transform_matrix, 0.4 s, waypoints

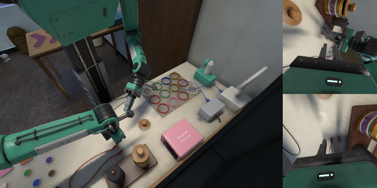R 372 -156 875, -1 2 -100, 100 -6 -1, 24. L 328 -44 950, 30 -81 -50, 16 -48 86, 21. Base. Camera 634 -213 1479, -47 42 -78, 70 71 -5
right matrix: 0.058 0.998 -0.008 0.372 0.998 -0.058 0.015 -0.156 0.015 -0.009 -1.000 0.875; gripper: 0.024
left matrix: 0.941 0.161 0.299 0.328 0.339 -0.478 -0.810 -0.044 0.013 0.864 -0.504 0.950; gripper: 0.021
base: 0.000 0.000 0.000

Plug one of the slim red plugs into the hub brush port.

right matrix: 0.023 1.000 0.012 0.372 1.000 -0.023 0.000 -0.156 0.001 0.012 -1.000 0.864
left matrix: 0.934 0.165 0.315 0.327 0.356 -0.444 -0.822 -0.048 0.004 0.881 -0.474 0.936
